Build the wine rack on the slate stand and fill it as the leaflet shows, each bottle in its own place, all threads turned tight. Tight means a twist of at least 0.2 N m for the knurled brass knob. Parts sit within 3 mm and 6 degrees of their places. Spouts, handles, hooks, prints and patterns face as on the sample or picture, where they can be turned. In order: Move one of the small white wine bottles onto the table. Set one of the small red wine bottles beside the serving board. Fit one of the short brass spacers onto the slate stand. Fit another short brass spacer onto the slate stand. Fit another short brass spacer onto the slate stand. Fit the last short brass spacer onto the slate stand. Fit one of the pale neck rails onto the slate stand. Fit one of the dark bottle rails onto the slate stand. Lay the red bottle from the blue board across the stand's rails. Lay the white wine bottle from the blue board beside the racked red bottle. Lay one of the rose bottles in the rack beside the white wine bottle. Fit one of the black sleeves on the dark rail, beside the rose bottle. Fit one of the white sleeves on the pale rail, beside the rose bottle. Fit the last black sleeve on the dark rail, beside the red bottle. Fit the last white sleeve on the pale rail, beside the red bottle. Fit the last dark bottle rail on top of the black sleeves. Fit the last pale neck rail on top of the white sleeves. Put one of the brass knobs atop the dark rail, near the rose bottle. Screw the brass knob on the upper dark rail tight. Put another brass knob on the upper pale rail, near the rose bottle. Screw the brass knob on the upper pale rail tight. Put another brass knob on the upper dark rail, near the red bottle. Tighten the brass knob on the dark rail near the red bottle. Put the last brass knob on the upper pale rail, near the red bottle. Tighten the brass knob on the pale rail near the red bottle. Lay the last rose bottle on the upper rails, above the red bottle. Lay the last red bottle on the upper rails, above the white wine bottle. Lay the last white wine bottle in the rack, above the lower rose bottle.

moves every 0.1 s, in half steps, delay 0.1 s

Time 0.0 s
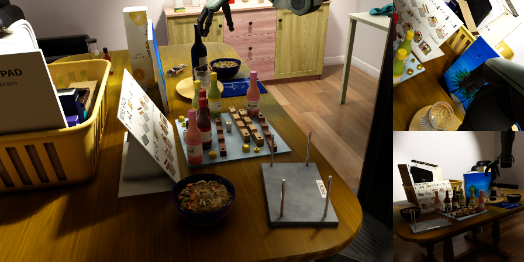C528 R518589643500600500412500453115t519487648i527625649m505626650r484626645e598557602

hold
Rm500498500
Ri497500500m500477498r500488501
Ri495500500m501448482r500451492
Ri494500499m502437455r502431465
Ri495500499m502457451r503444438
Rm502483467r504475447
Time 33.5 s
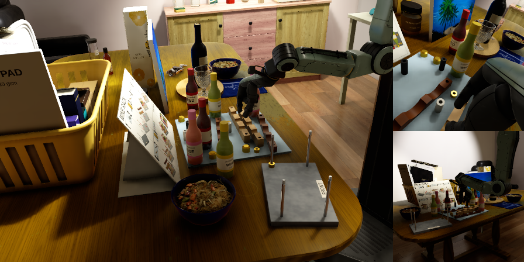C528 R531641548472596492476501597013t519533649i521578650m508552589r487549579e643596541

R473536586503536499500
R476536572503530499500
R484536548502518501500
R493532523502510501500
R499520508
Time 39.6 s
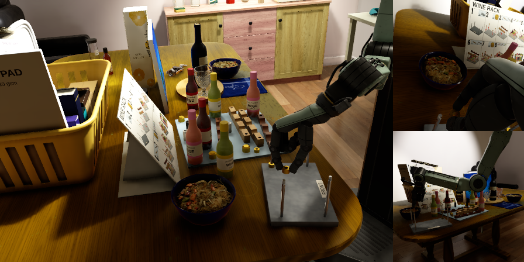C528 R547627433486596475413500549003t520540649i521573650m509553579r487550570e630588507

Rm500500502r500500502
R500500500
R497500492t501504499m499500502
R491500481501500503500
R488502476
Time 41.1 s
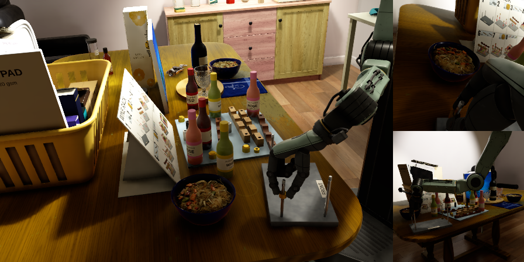C528 R545645428484595475413499549004t520540649i521573650m508553582r487550572e629586503

R500552500
R500540500t501505499i501495498
R500528500i501494498m500500499
R500516500i501495499
Rt501504499i500496499
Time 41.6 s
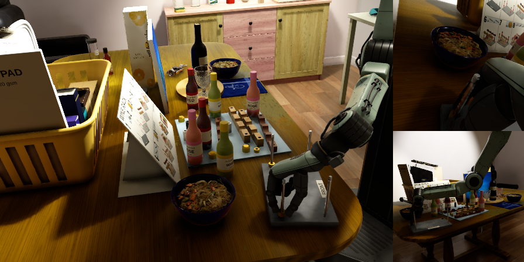C528 R545657428484595474413499549004t520540649i521573650m508553581r487550572e628585502

Rm500500501
R500500500
hold
Rt500502500i500498500
Rt499500500i500499500m500500499
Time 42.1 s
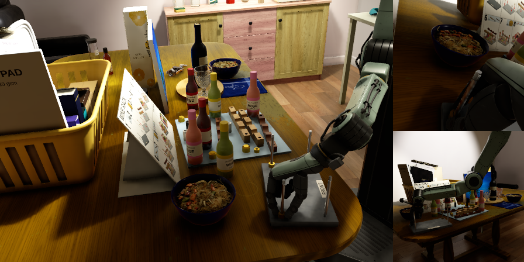C528 R545658428484595474413499549004t520540649i521573650m508553582r487550572e628585502

Rt500499500i500501500
hold
Rt501499500i500501500
Rt501498500i500501500
Rt500496500i499504500
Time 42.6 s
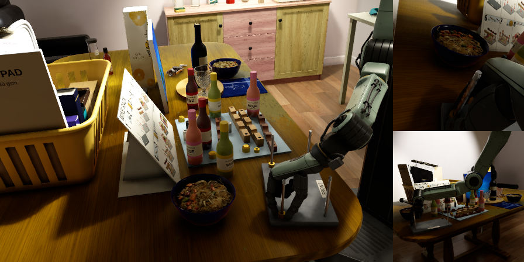C528 R545658428484595474413499549006t520538649i521575650m508553581r487550572e628585502

hold
Rm500500503r500499503
Rr500499504
hold
Rm500500503r500499503
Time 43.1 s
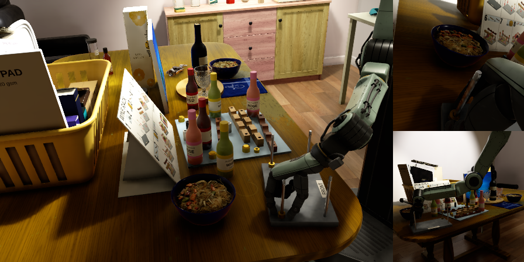C528 R545658428484595474413499549012t520535649i520579651m508552583r487549575e628585502

hold
Rm500500503r500500501
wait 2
R500482500
R500460500
R500442500m500500501r500500501
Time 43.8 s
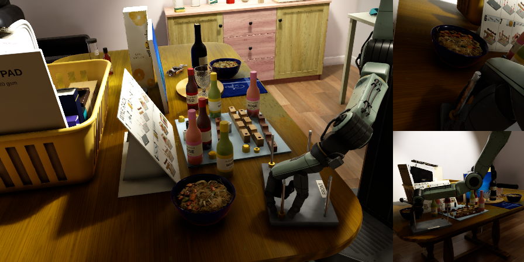C528 R545655428484595474413499549012t520535649i520579651m508552587r487549578e628585503

R500430500m500500502r500500502
R500424500
R499424502
R492430510502496501500
R482438523500492500500t500499500m500500501
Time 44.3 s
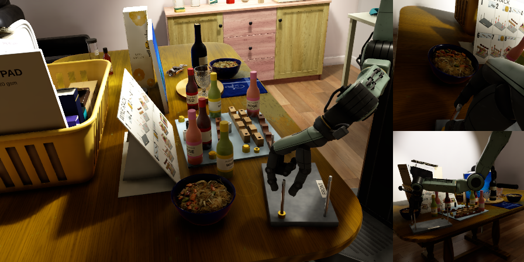C528 R544635428484595474413499548012t520534649i520579651m508552589r487549579e629586504

R468446541499486497500
R453454556499480497500
R440462570499478497500
R435466577499476497500
R435468579499474497500
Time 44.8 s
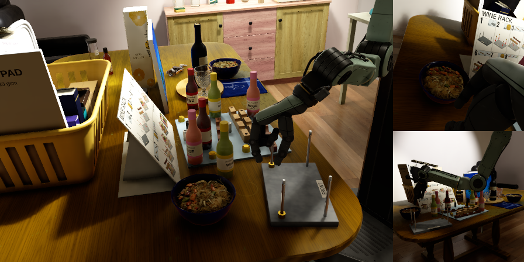C528 R533621443491595471406501533013t520534649i520579651m508552590r487549579e625589515

R434474581499472497500
R434476581498472499500
R432476580500474500500
R432476580500474500500
R434478581498472499500
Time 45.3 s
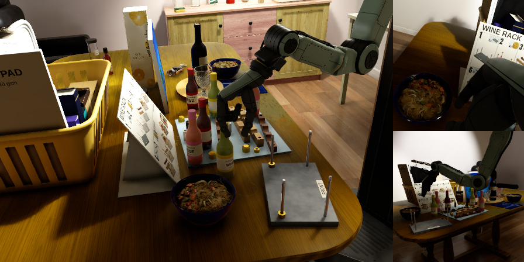C528 R514614465501595469400503507013t520534649i520579651m508552590r487549579e615587524

R433480583499472497500
R433482583499474497500
R435484583498474499500
R437486584498472499500
R438492587498472499500
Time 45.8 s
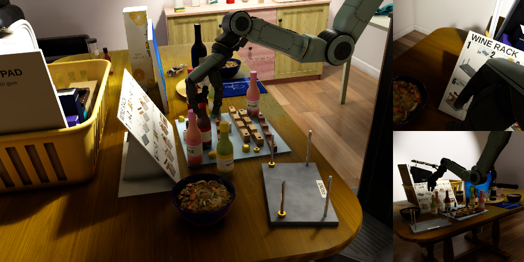C528 R498609486510595469402505483013t520534649i520579651m508552590r487549579e601582531

R440500588497472501500
R449512587497472501500
R458520584497472501500
R473532580498474504500
R486542574498476504500
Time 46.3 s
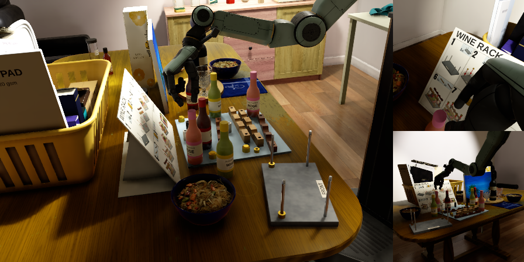C528 R483612512520594471411504454013t520534649i520579651m508552590r487549579e581566546

R495546569497478503500
R498542562498480504500
R501542555498482504500
R502534542499486502500
R502526531499492502500
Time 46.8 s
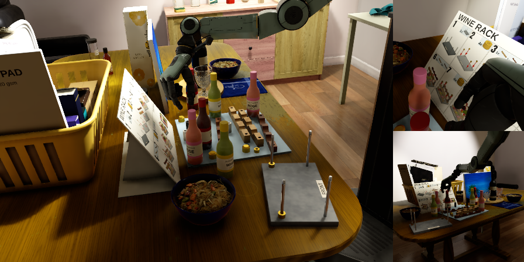C528 R482624530523593472422500437013t520534649i520579651m508552590r487549579e572554556

R502514516500496500500
R502504505502498501500
hold
hold
hold
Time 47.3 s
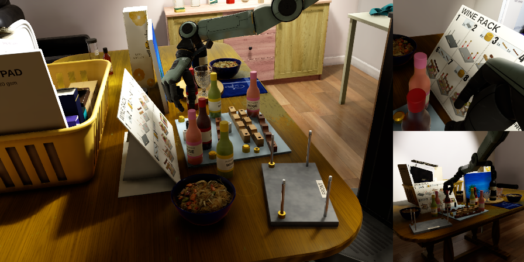C528 R482626533523593473424500435013t520534649i520579651m508552590r487549579e571552557

R500508500e497504501
R500522500e497518501
R500536500e497530501
R498546499e493528501
R498546499e493530501
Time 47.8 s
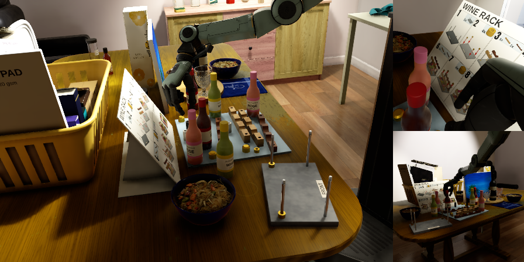C528 R482633533523593473424500435013t520534649i520579651m508552590r487549579e570557558

R500540500e498538499
R500536500e502540501
R500536500e500536500
R500534500e500536500
R500534500e500536500
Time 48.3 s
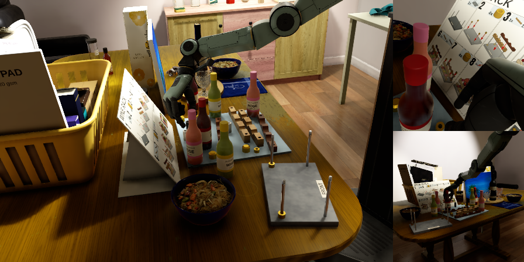C528 R482644533523593473424500435013t520534649i520579651m508552590r487549579e569567558

R500534500e500536500
R500530500e502540501
R500520500e507546499
Re504528500
hold
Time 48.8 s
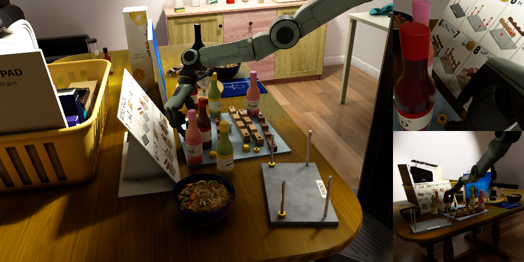C528 R482652533523593473424500435013t520534649i520579651m508552590r487549579e570577557

hold
hold
hold
R506510492
R509520484
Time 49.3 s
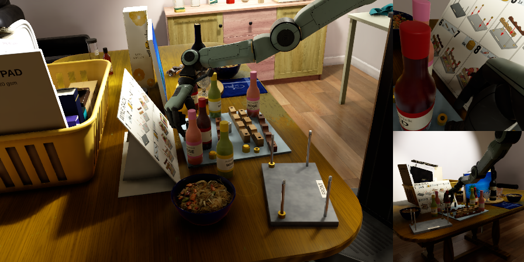C528 R482651533523593473424500435013t520534649i520579651m508552590r487549579e571578557

R512528481
R511530483498500499500
R506530490
R502524496
hold
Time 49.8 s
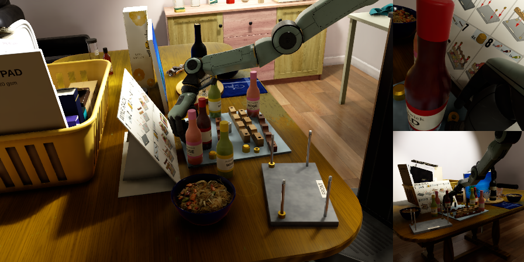C528 R485659528524593472424500435013t520534649i520579651m508552590r487549579e570577556

R503506499
Rr500500502
Rt500502500i501496500
Rt500506500i501493500r500500501
Ri501493500
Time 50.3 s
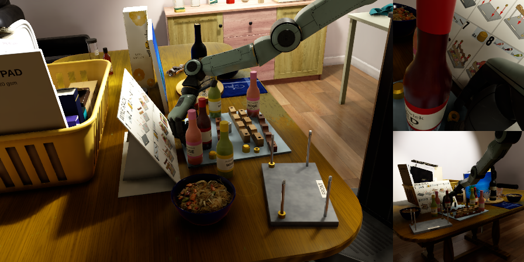C528 R484659528523593473424499435010t520535649i521577651m508552590r487549579e570577556

Rt500505500i501493500
Rt500501500i500497500
Rt500504498i501495498m500500499
Rt500507498i501494498m500499496r500500497
Rt500508498i501493498
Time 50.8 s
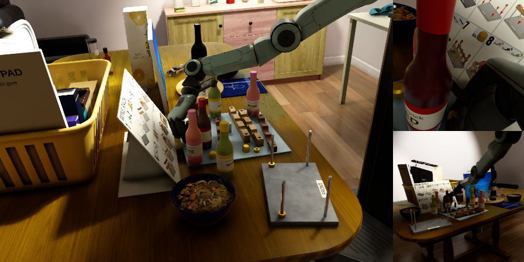C528 R484660528523593473424499435004t520538649i522571651m508552589r487549578e570577556

Rm500500496r500500497
Rm500500496r500500497
Rm500500496r500500497
R502502501m500500496r500501497
R506490507
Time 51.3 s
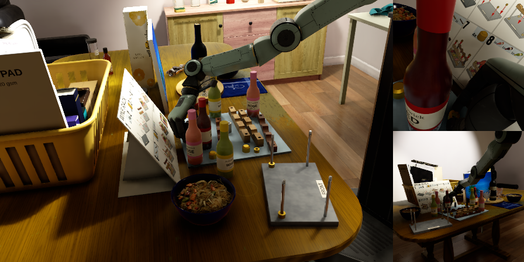C528 R485660528523593472424500435003t519539649i522571651m508552582r487549573e570577556

R511474511m500501498r500501498
R519464521500502500500t501506499
R527460533m500501499
R533462540498502499500
R541460541496504498500t502507498
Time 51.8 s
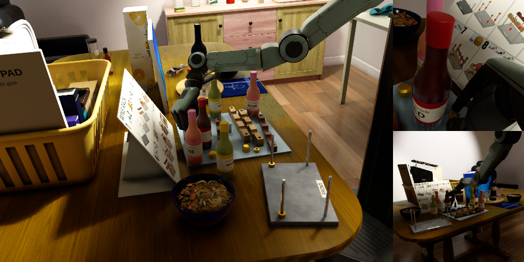C528 R489652534523593472424499436004t519538649i522570651m508553579r487550570e581590558

R550460542496504498500
R557460530
R564462512498500499500
R569464496498500499500
R573466476
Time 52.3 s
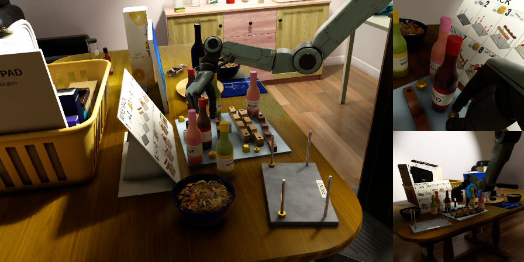C528 R505641541521593470422498438004t520539649i522571651m508553579r487550570e597603559

R578468459
R578472443
R573476433
R567480426499498497500
R565482421
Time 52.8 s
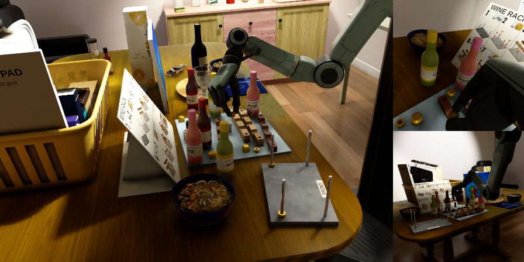C528 R525633528521593470422498438004t520539649i522571651m508553579r487550570e614613550

R562484420499496497500
R561486417
R561486417501498498500
R561486417501498498500
R559486416
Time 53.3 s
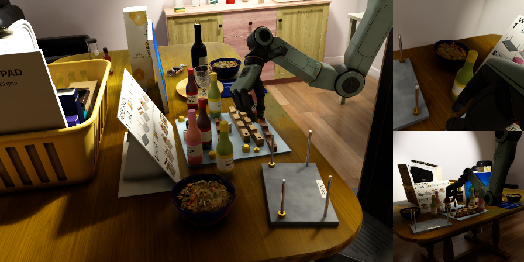C528 R543628505522593472423499436004t520539649i522571651m508553579r487550570e627618543

R558488418500498500500
R553490425500496500500
R545490432
R534492449
R523494466
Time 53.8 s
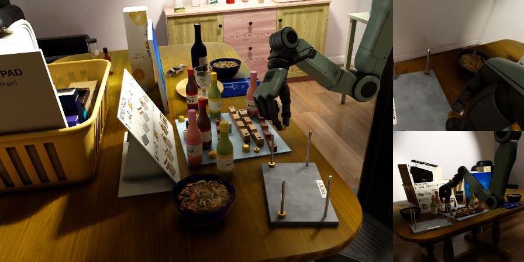C528 R557625484523593473424500435004t520539649i522571651m508553579r487550570e635620538

R511498483
Rt500505499i500495499
Rm500500501r500500501
Rm500500502r500500502
hold
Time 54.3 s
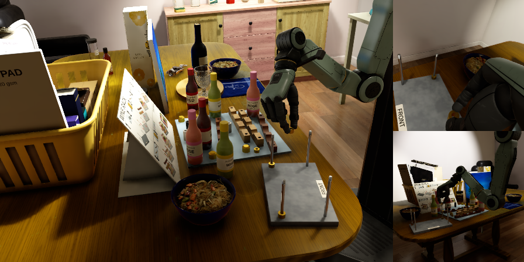C528 R559625481523593472424499435004t520538649i521571651m508553580r487550571e636620538

B492500500
B480500500
R506496502500500500500 B470500500
B468500500
B476500500
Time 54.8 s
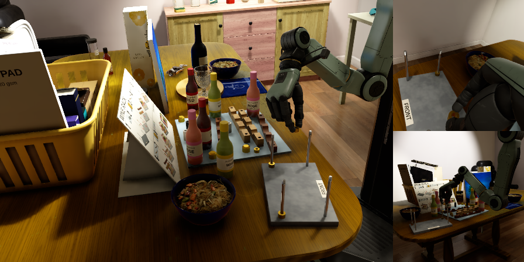C528 R568625486524593473424500435005t520538649i521571651m508553581r487550572e645620543

B490500500
R491506496
hold
hold
hold
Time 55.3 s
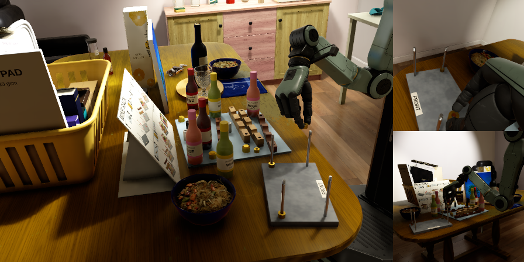C528 R571625487524593473424500435005t520538649i521571651m508553581r487550572e648620544

hold
hold
R499502497
R509498489
R517496479501500498500
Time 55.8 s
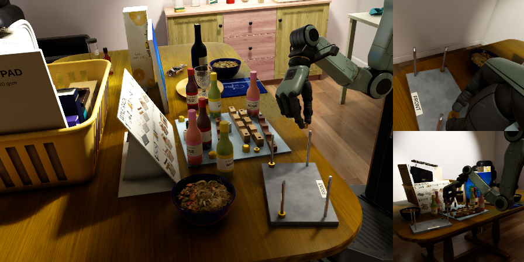C528 R572625487523593472424500435005t520538649i521571651m508553581r487550572e648620544

R516502478
R508510486
R502516494
R500520500
R500532500
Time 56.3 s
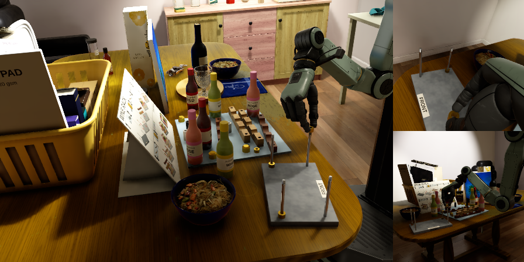C528 R574627483524593473424501435005t520538649i521571651m508553581r487550572e650620544

R500546500
R500558500
R500566500
R500570500
R500568500
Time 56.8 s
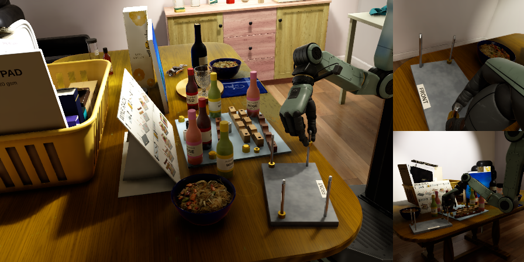C528 R575642483525593473424501435005t520538649i521571651m508553581r487550572e657621546

R502562501
R500552500t501507498i501495498
R500536500i501494498
R500524500i501495498r500500499
R500512500t501505499
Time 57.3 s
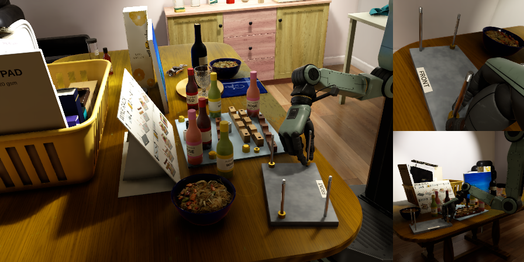C528 R575656483525593473424501435004t520538649i521571651m508553581r487550572e661622548

Rr500500501
Rt500505499
Ri500496499m500499501
Rt500505499i500497499m500500501
Rt500502500i500499500m500501500
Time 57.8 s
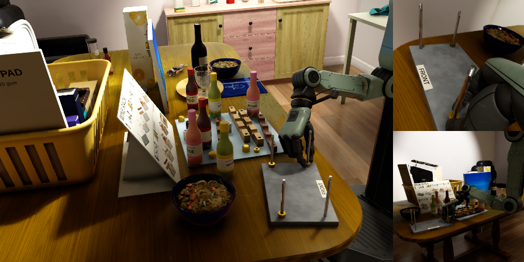C528 R575657483524593473424501435005t520538649i521570650m508553582r487550573e661622548

Rt500499500i501500500m500501499r500500499
Ri500501500m500500499
Rt501499500
Rt500499500i499501500
Rt500497500i499503500
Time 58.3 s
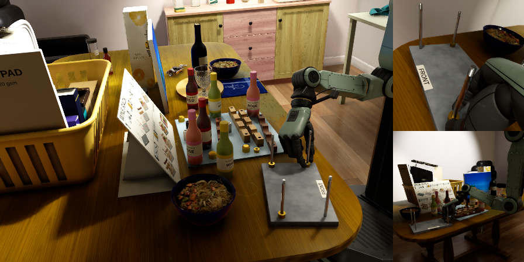C528 R575657483524593473424501435007t520536649i521572651m508553581r487550572e661622548

Rt500495500i499506500m500500502r500499502
Rt500498500m500498504r500499505
Rm500499506r500499506
Rm500499504
Rm500500503r500500502
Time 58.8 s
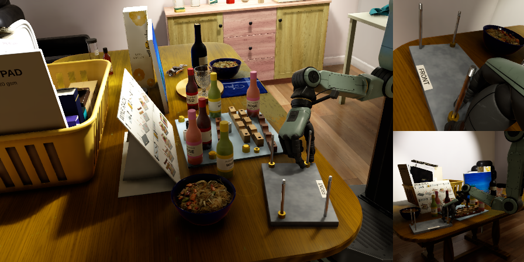C528 R575657483524593473424501435013t520533649i520578651m508552586r487549578e661622548

Rt500501499m499501502r500500501
Rm499501502r500500501
hold
Rm500500501
hold
R500496500
R500482500
R500462500
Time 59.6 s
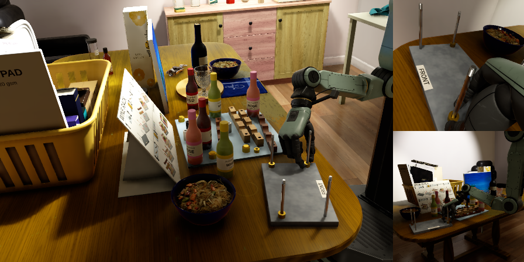C528 R575657483524593473424501435012t520534648i520578651m508552589r487549579e661622548

R500444500
R500432500
R500426500
R499424502
R492428508500494500500
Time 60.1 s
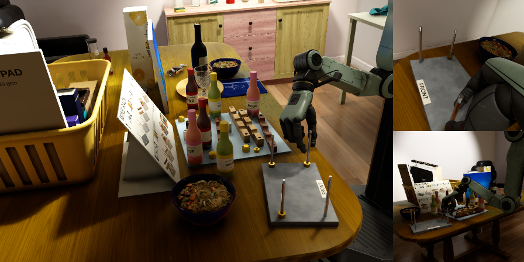C528 R575639483524593473424500435012t520534648i520578651m508552589r487549579e655621546

R483436515500488500500i500501499
R469462528498476499500
R454490542497468501500
R446508547499464502500
R444518546499462502500
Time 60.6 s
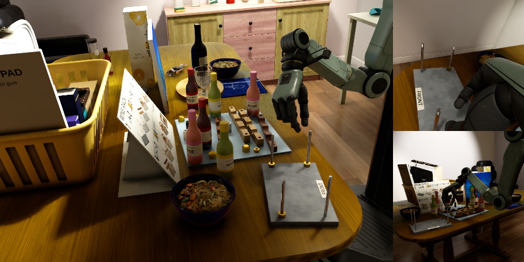C528 R567628491527593477438498421012t520534648i521579650m508553590r487549579e638618545

R446524542499464502500
R448526537501464503500
R448528532501464503500
R447530528502464501500
R450532522502464501500
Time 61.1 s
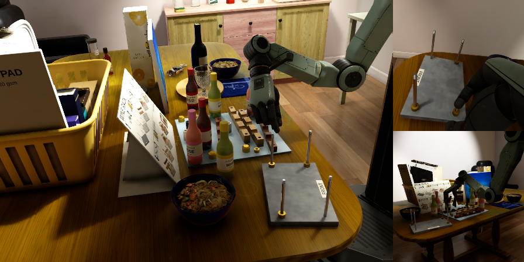C528 R552636502533594487470497405012t520534648i521579650m508553590r487549579e617609546

R452532517502464501500
R455530514502466501500
R460526514504468502500
R466526514504472502500
R470526509502474501500
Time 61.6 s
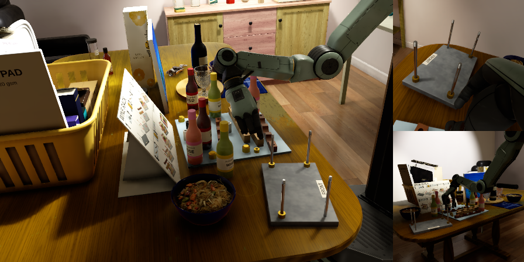C528 R541643507536593499500499400012t520534648i521579650m508553590r487549579e600598544

R477528508502476501500
R484530506502484501500
R492528503502492501500
R497514501
hold
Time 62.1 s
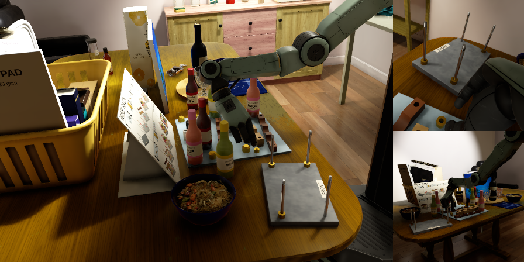C528 R535652509536593507519500402012t520534648i521579650m508553590r487549579e588586542

hold
R510510502
R518520503
R522528505
R520530504
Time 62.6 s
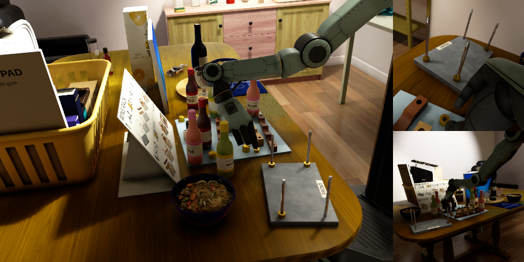C528 R538655510535593507519500402012t520534648i521579650m508553590r487549579e592590543

R512528503
R504522502
R500512500
hold
Rt499499501
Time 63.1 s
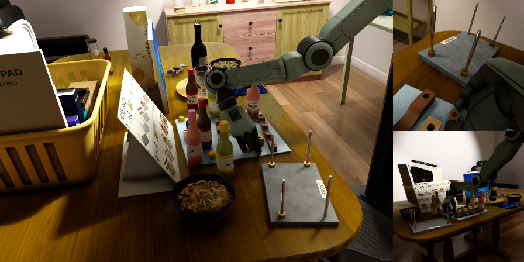C528 R540660511535593507519500402012t521534648i521579650m508553590r487549579e592590543

Rt499500501
Rt499503500i500497500
Rt499505500
Rt499505500i500497501
Rt499505500i500497501
Rt499506499i501495500
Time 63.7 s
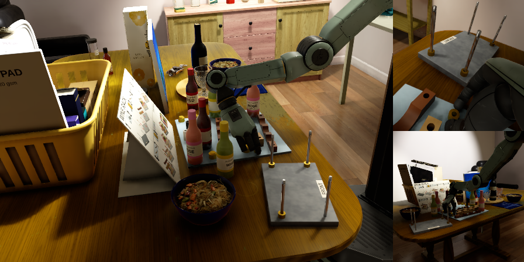C528 R539660511535593507519501402009t521536649i521576650m508553590r487549579e593590543

Rt499507499i501493499
Ri501494500
Rt499504499i500497499m500500499
Rt499507498i501494498m500500496r500500497
hold
